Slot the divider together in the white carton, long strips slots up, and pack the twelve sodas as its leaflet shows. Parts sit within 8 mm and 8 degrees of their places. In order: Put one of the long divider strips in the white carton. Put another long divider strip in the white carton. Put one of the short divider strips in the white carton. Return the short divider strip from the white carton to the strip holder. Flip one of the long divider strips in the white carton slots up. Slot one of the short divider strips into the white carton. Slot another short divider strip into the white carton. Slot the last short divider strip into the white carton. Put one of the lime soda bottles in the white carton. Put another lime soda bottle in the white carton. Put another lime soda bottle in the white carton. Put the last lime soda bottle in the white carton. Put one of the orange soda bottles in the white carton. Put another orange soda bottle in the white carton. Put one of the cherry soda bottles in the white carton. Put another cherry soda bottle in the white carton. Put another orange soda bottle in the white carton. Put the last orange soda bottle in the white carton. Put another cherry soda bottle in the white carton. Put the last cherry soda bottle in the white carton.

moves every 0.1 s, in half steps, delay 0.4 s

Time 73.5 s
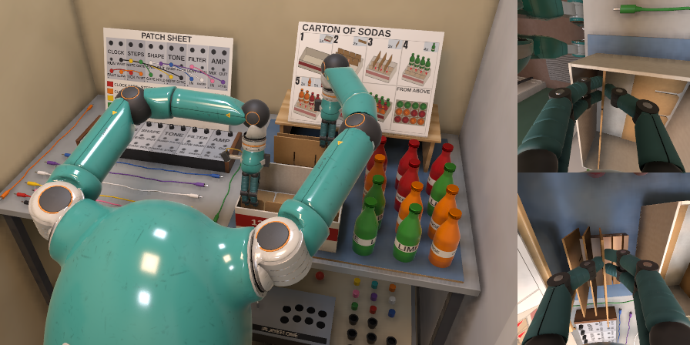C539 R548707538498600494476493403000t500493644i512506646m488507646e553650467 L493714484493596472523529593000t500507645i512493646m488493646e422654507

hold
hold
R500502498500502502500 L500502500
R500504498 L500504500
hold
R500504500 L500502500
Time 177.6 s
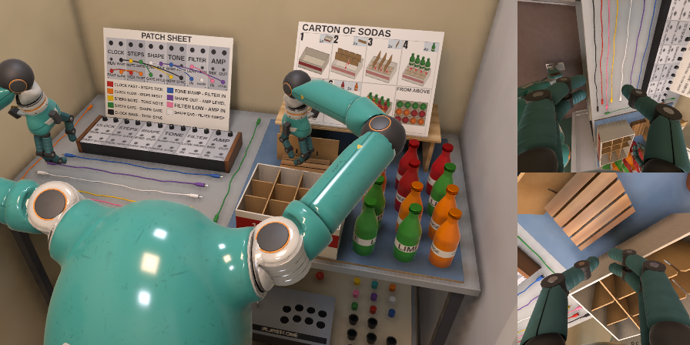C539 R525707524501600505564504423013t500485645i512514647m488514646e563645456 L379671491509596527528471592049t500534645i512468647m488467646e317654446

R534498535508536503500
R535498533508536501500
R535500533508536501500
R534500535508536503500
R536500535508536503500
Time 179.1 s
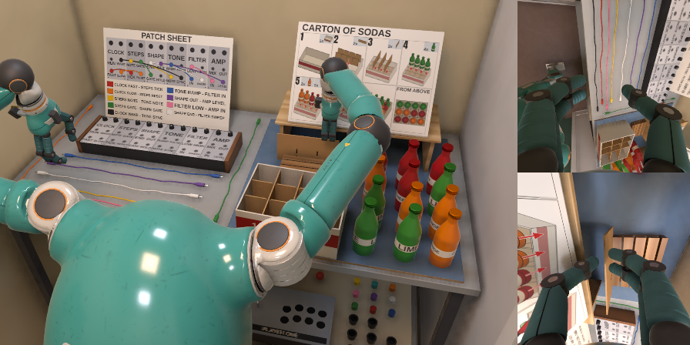C539 R551706549505598520478521405013t500485645i512514647m488514646e557649463 L379671491509596527528471592049t500534645i512468647m488467646e317654446

R500518500496500501500
R500520500496500501500
R500518500
R498516498
R500514498
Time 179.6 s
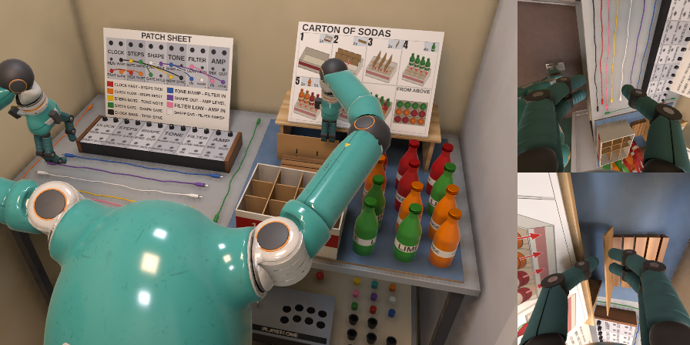C539 R550709549504598519478519404013t500485645i512514647m488514646e557650464 L379671491509596527528471592049t500534645i512468647m488467646e317654446

hold
Rt500499501m500500501
hold
Rt500498501
R500504500t500504500i500495500m500495500
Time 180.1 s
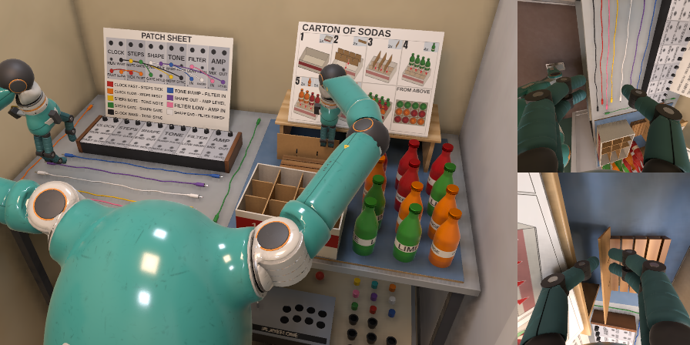C539 R550712549504598518477519404012t500485645i512514647m488514646e557652464 L379671491509596527528471592049t500534645i512468647m488467646e317654446

Rm500494500
R500504500t500505500i500495500m500494500
Rt500505500i500495500m500494500
Rt500505500i500495500m500494499
Rt500501500i500497500m500498499
R500500502t500508496i500494497m500493497
Rt500517490i500488493m500486493
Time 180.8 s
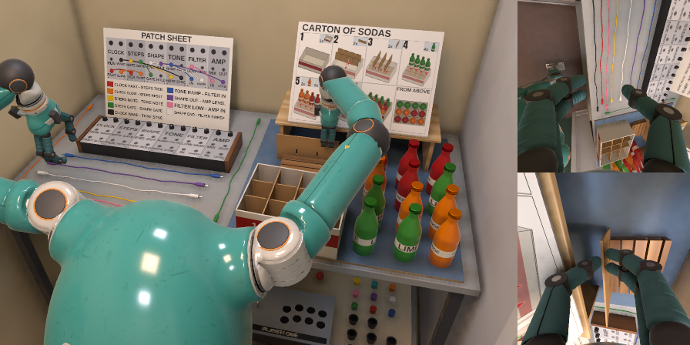C539 R550713549504598518477519404002t500490645i512510647m488509647e557652464 L379671491509596527528471592049t500534645i512468647m488467646e317654446

Rt500525485i500482490m500480490
Rt500523486
R500494500i500482491m500480490
R500478500
R500460500500498500500
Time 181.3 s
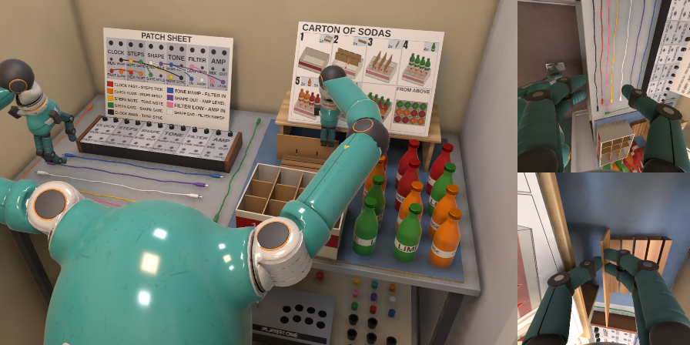C539 R550713549504598518477518404000t500492645i512507646m488507647e557652464 L379671491509596527528471592049t500534645i512468647m488467646e317654446

R502448502498494500500
R502442502498486498500
R500430498496476497500
R502422490494470497500
R502414476496470497500
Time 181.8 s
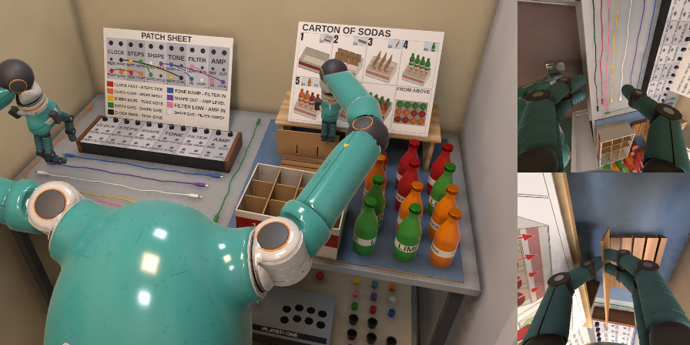C539 R550705549504598517479518404000t500493644i512507646m488507647e556649464 L379671491509596527528471592049t500534645i512468647m488467646e317654446

R500410465497470495500
R501408460495470495500e496454479
R499410461494470497500e489454482
R498410463496470497500
R499412461494470497500
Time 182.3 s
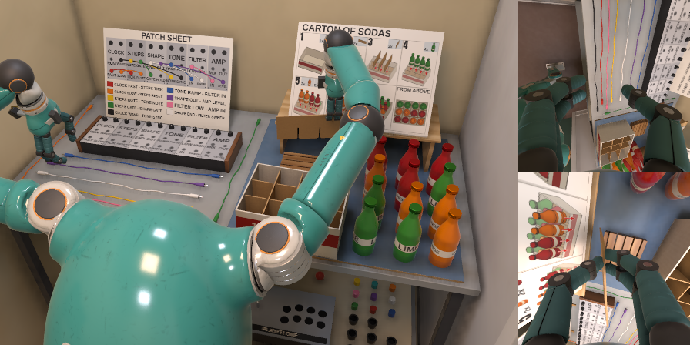C539 R551683545503599515506515401000t500493644i512507646m488507647e553641463 L379671491509596527528471592049t500534645i512468647m488467646e317654446

R497412459494470497500
R493418460495468495500
R491434458495468495500
R492458456495466495500
R494484454494466497500
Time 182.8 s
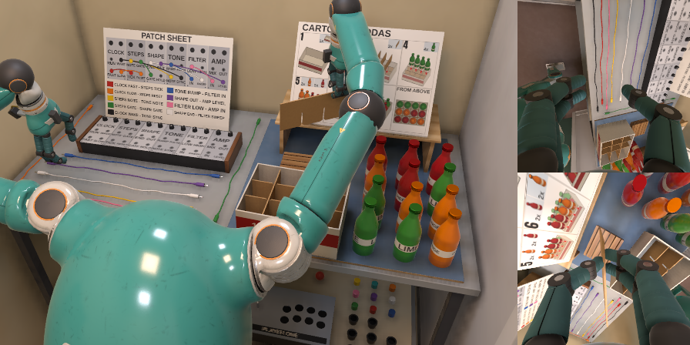C539 R551658534502599512534510407000t500493644i512507646m488507647e550629458 L379671491509596527528471592049t500534645i512468647m488467646e317654446

R492506452494466497500
R490528452495466495500
R488546453495466495500
R486560453494466497500
R486566453494466497500
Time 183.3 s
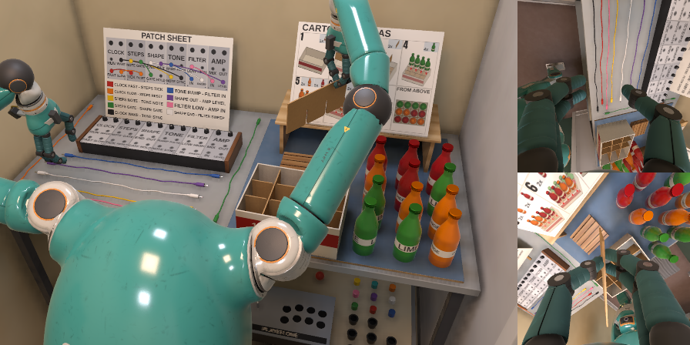C539 R548650520503600508565504424000t500493644i512507646m488507647e554625451 L379671491509596527528471592049t500534645i512468647m488467646e317654446

R486568451494466497500e542522459
R485568449494464497500e536518460
R485568449494466497500
R485564457494468497500
R486552475494472497500
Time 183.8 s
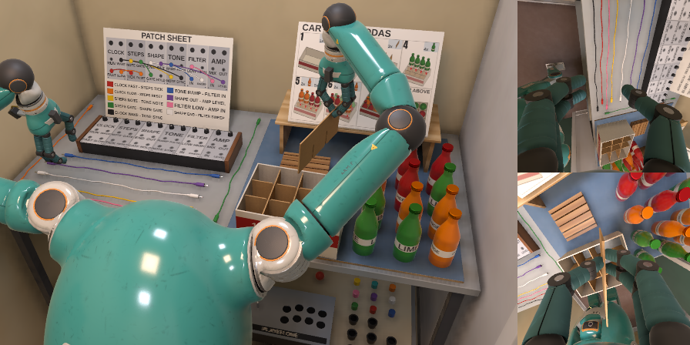C539 R545665508505600505585498447000t500493644i512507646m488507647e568631439 L379671491509596527528471592049t500534645i512468647m488467646e317654446

R490538490496480499500
R494520497
hold
hold
hold
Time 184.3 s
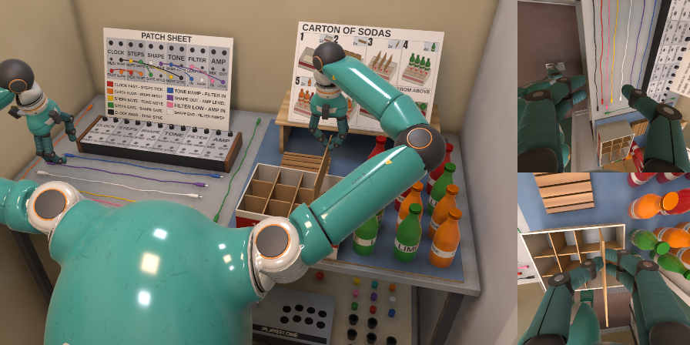C539 R541680498507600503596494472000t500493644i512507646m488507647e574636433 L379671491509596527528471592049t500534645i512468647m488467646e317654446

R499514504496500497500
R499526506493502495500
R497524504t500521488m500480489
R498516500
R499510496
R499506494
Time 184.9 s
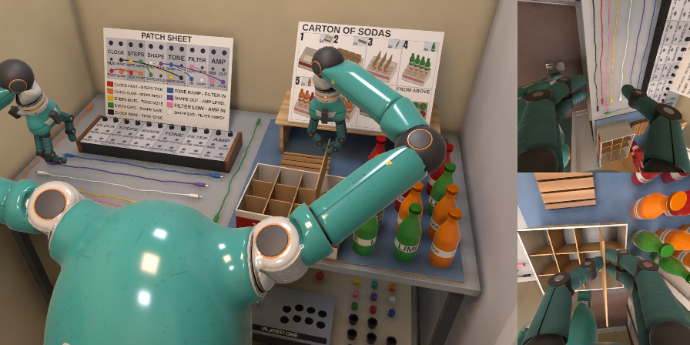C539 R541683498508600501596492473000t500493644i512507646m488507647e574637435 L379671491509596527528471592049t500534645i512468647m488467646e317654446

R500508498498500502500
R501510504496500501500
R501514506494500501500
R501516504494500501500
R501522504
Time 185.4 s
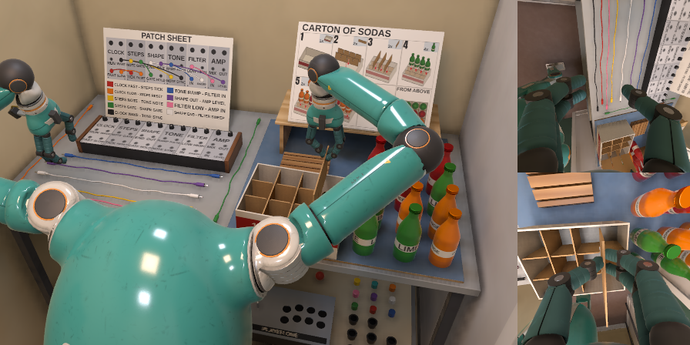C539 R541687498509600499596491472000t500493644i512507646m488507647e574638435 L379671491509596527528471592049t500534645i512468647m488467646e317654446

R500530502
R500540500
R500544500e504508499
R500538500
R500526500
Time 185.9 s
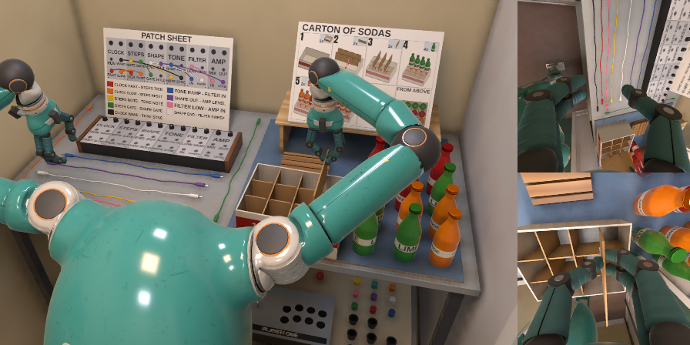C539 R541692499508600495596491472000t500493644i512507646m488507647e574640437 L379671491509596527528471592049t500534645i512468647m488467646e317654446

R500526500
R500528500
R500540500
R500550500
R500542502
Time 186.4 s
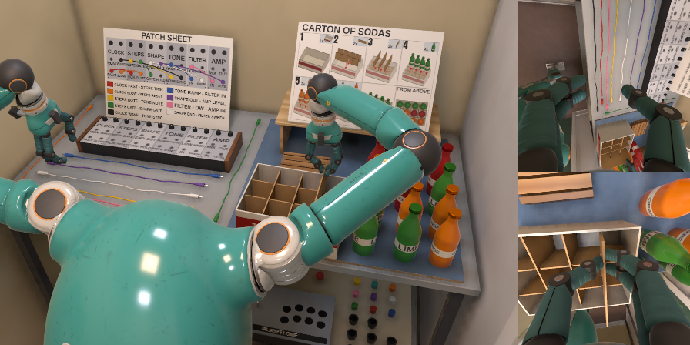C539 R541702499508600495596491472000t500493644i512507646m488507647e575642438 L379671491509596527528471592049t500534645i512468647m488467646e317654446

R500524500
R500516500
R500512500t500521489i500481490
R500508500
hold
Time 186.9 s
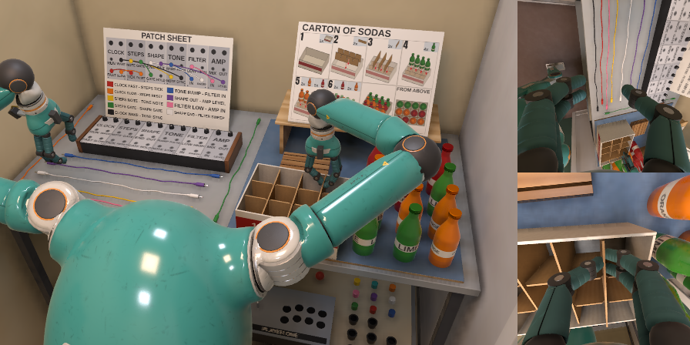C539 R541712499508600495596491472000t500493644i512507646m488507647e576646439 L379671491509596527528471592049t500534645i512468647m488467646e317654446

hold
Rt500511495i500490496m500489495
R500498500t500500499i500499500m500499500
R500486500t500499500i500501500m500501500
R498470500500498500500t500498500i500503500m500503500
R481450493504490503500t500497499i500504499m500504499
R464436485507482505500t500492500i500508499m500509499e497472483
